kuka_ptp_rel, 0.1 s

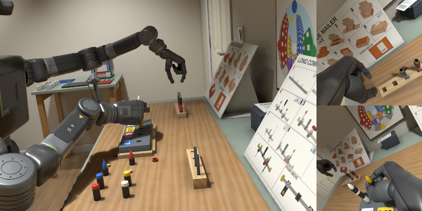R joints 59 39 -67 121 14 -39 131, 489 43 113, 13 95 -27, 99 -14 0, 0, tips 15 50 120, 17 58 124, 5 45 81, -10 41 58, -21 41 52. L joints 97 51 -75 74 72 -72 23, 643 355 139, 0 0 -100, -100 0 0, 13, tips 15 -27 125, 15 -67 125, 6 -43 74, -10 -40 66, -21 -39 60. Torso joints 231. Base. Camera 581 -996 371, -2 97 -24, 100 0 -10

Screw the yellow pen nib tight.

R: PTP_REL {A1 -0.69, A2 -0.78, A3 0.58, A4 0.49, A5 -1.41, A6 -2.28, A7 0.66}
R: GRIP(0.4)
R: SET_middle({middle_x 0.9, middle_y -2.0, middle_z -1.5})
L: GRIP(12.8)
